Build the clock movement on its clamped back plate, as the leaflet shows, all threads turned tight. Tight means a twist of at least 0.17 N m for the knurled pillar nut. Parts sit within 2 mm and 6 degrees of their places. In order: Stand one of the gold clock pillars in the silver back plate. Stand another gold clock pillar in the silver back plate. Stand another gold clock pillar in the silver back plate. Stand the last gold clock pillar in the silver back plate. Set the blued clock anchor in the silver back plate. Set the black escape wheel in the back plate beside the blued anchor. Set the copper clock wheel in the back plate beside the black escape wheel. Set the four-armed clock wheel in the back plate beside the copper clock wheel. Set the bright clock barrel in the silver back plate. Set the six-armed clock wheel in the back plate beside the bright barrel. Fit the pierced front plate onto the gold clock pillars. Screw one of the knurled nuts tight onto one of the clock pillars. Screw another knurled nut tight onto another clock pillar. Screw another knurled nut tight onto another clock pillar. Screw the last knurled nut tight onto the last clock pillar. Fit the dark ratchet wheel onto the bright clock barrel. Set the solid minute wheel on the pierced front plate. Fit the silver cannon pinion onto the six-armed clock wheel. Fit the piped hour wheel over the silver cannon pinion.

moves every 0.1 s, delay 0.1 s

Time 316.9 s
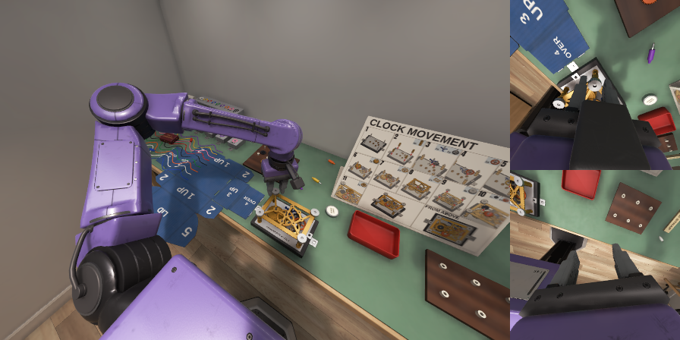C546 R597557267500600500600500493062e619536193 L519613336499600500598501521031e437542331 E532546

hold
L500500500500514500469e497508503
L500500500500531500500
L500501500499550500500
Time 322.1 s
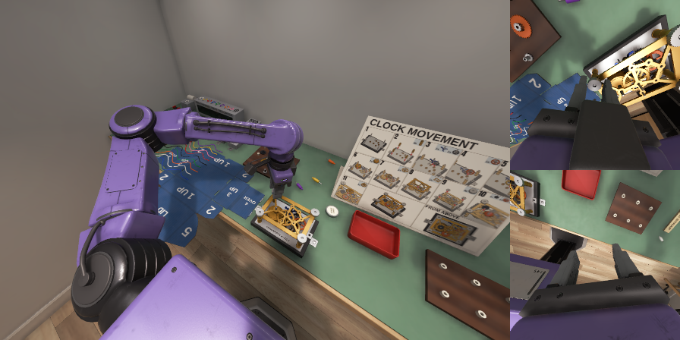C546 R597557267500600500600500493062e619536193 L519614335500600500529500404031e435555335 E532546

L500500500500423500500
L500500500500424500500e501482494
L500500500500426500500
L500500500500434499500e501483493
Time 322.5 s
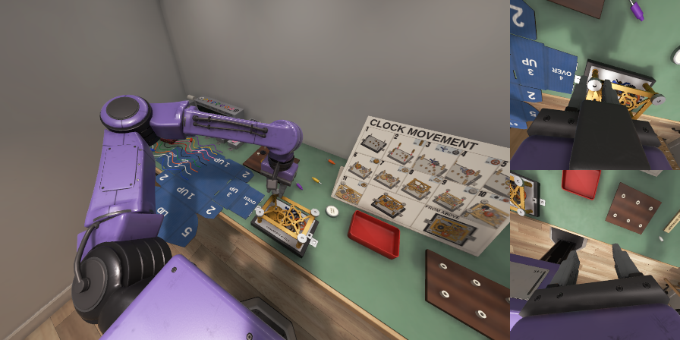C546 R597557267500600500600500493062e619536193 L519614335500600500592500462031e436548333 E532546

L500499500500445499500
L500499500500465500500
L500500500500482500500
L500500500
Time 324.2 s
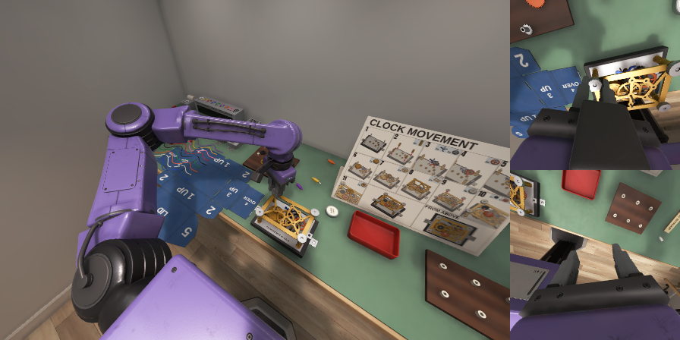C546 R597557267500600500600500493062e619536193 L519614335500600500553500415023e435554335 E532546

L500500501500576499500e500522505
L500500501500576500500
L500500501500576500500
L500500501500576500500e500518503
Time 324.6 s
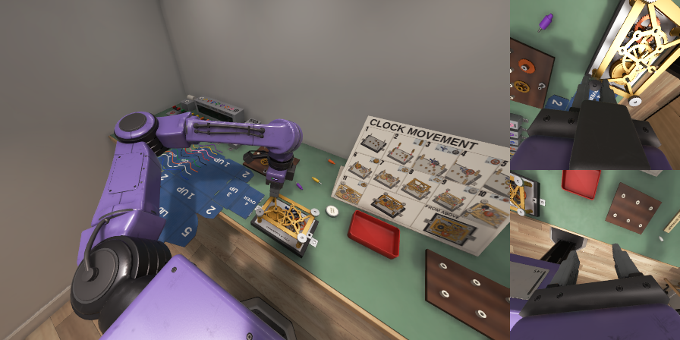C546 R597557267500600500600500493062e619536193 L519614335500600500469500405023e435560336 E532546

L500500501500576499500
L500500501500576499500e502522503
L500500501500577499500
L500500500501577499500
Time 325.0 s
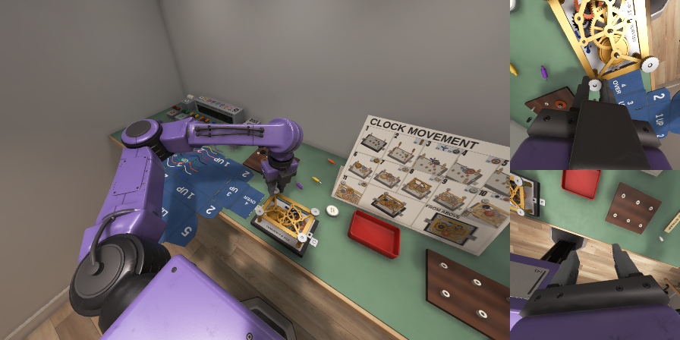C546 R597557267500600500600500493062e619536193 L519613335500600499404500474023e435565337 E532546

L500500500501577499500e504520502
L500500500501576499500
L500500500500576500500
L500500500500576500500e505522501
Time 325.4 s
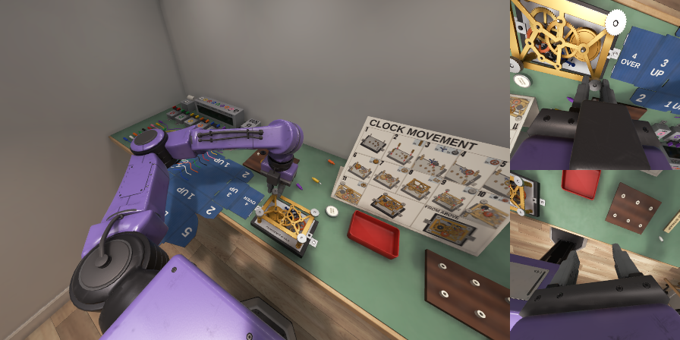C546 R597558267500600500600500493062e619536193 L519614335500600500418500558023e436573338 E532546

L500501500500576500500
L500501500500577500500
L500501500500577500500e505522499
L500501500500575500500
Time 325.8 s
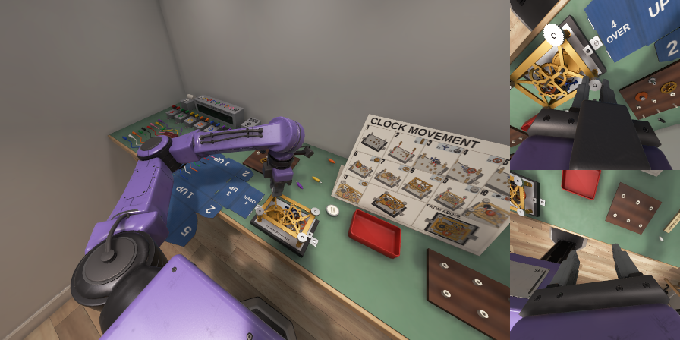C546 R597556267500600500600500493062e619535193 L519613335499600500481500598023e438578338 E532546

L500501500500566500500
L500500500500552500510e504519498
L500500500500522500508
L500501500499490500500
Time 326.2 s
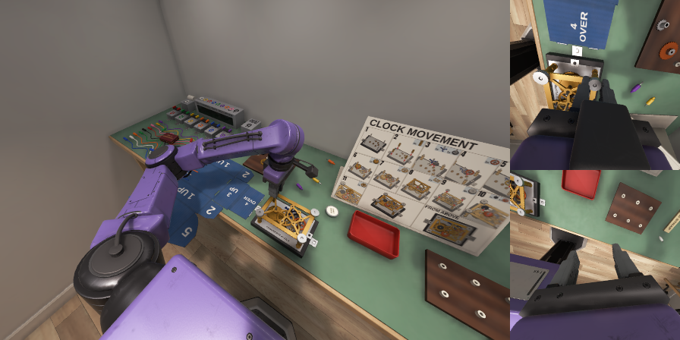C546 R597558267500600500600500493062e619536193 L519614335500600500559500581023e439585338 E532546

L500500500500460500500
L499500500500442500500
L500499500500433500500e493481501
L499500500500430500500
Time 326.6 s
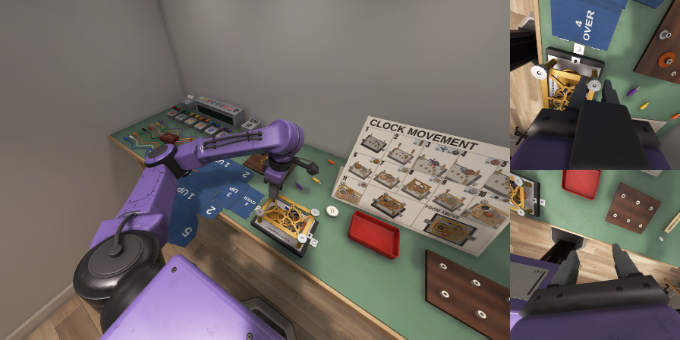C546 R597557267500600500600500493062e619536193 L519614335500600500541500591031e439583338 E532546

L500500500500429500500
L500500500500428500500e494480501
L500499500500428500500
L500499500500428500500e495482499
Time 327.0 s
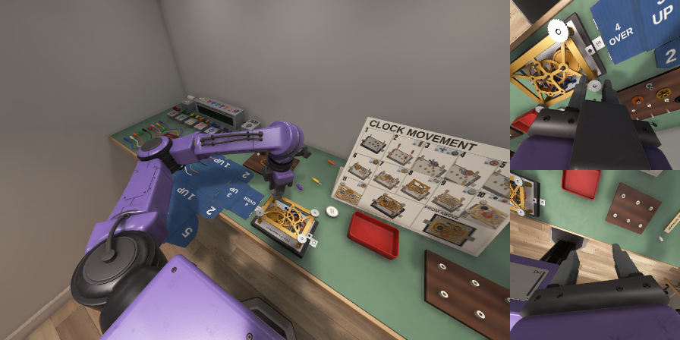C546 R597558267500600500600500493062e620536193 L519615335500600500462500593031e437577338 E532546

L500499500500429500500
L500500500500429500500e498485499
L500500500501429500500
L499500500500429500500
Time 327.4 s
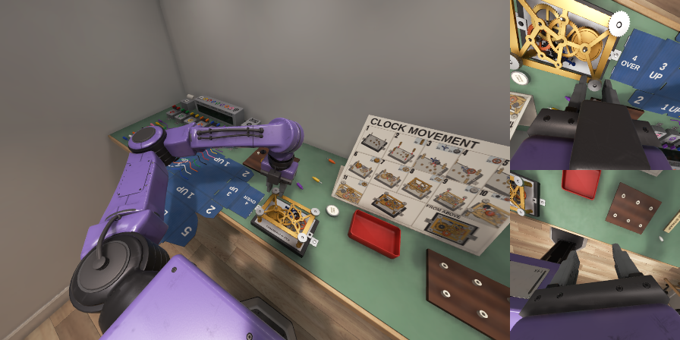C546 R597556267500600500600500493062e619535193 L519613335500600500410500544031e436569338 E532546

L499500500500429500500e499485498
L500500500500428500500
L500500500500428500500
L500499500500428500500e500484497
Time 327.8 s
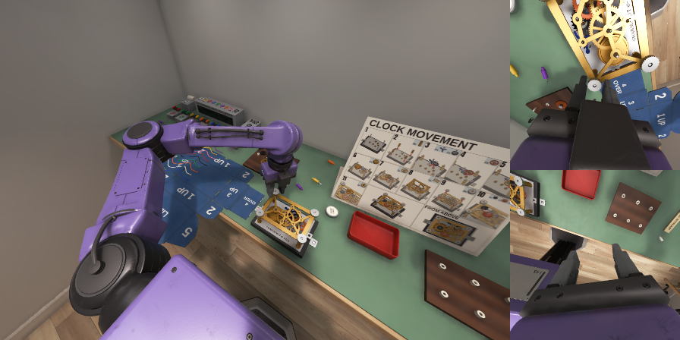C546 R597558267500600500600500493062e619536193 L519615335500600500411500455031e435565337 E532546

L500499500500429500500
L500499500500430500500
L500500501500438500500e500484496
L500500500500449500500
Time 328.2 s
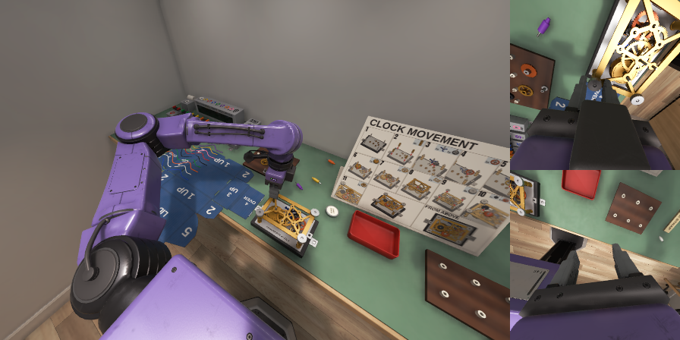C546 R597557267500600500600500493062e619536193 L519614335500600500472500404031e435559336 E532546

L500500500500467500500
hold
hold
hold
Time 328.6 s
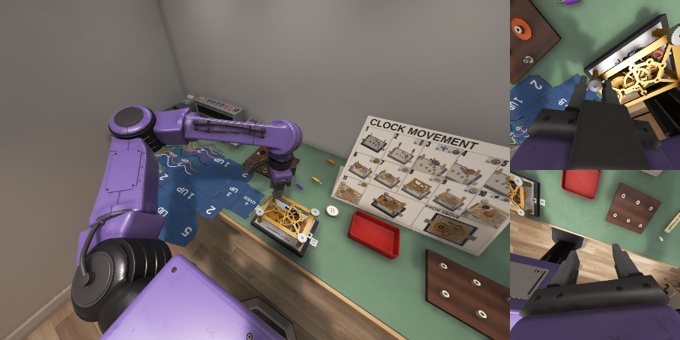C546 R597557267500600500600500493062e619536193 L519614335500600500518500402031e435555335 E532546

hold
L500500500500512500469
L500500499500526500500e500510503
L500500499500543500500
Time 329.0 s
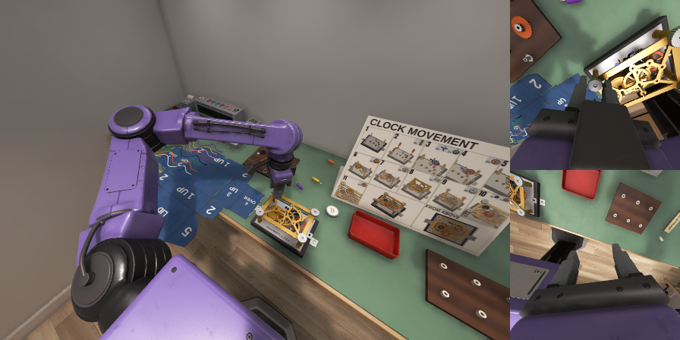C546 R597557267500600500600500493062e619536193 L519614335500600500516500401026e435555335 E532546

L499500500500555500500
L499500500500562500500e501515503
L500500500500564500500
L500500500500565500500e500516503
